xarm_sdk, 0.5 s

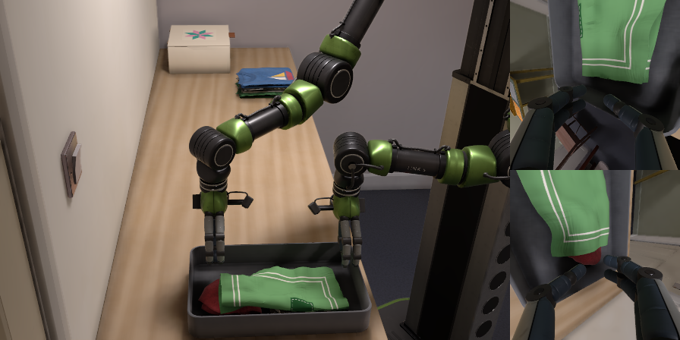R 670 -19 105, 25 54 -81, 34 73 59, 25, tips 0 -22 145, 12 20 146, -12 20 147. L 406 103 84, 25 53 -81, -34 -73 -59, 24, tips 0 21 145, 12 -20 147, -12 -20 146. Base. Camera 1085 896 914, -42 -75 -51, -88 48 1
right.set_servo_cartesian([670.5, -18.8, 104.8, 143.9, -0.2, 155.1])
right.set_gripper_position(167)
right.move_thumb(0.0, -21.7, 145.4)
right.move_index(11.5, 20.3, 146.5)
right.move_middle(-11.5, 20.2, 146.7)
left.set_servo_cartesian([406.4, 103.0, 83.6, -144.1, 0.1, -24.9])
left.set_gripper_position(165)
left.move_thumb(0.0, 21.1, 145.3)
left.move_index(11.5, -20.5, 146.8)
left.move_middle(-11.5, -20.4, 146.4)
base.move(0.0, 0.0, 0.0)

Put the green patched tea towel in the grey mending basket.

right.set_servo_cartesian([666.0, 5.8, 178.6, 153.8, -0.3, 149.5])
right.set_gripper_position(166)
right.move_thumb(0.0, -21.8, 145.5)
right.move_index(11.5, 20.7, 146.7)
right.move_middle(-11.5, 20.6, 146.9)
left.set_servo_cartesian([417.6, 130.6, 168.1, -154.7, -3.0, -33.1])
left.set_gripper_position(167)
left.move_thumb(0.0, 21.8, 145.3)
left.move_index(11.5, -20.4, 146.9)
left.move_middle(-11.5, -20.5, 146.5)
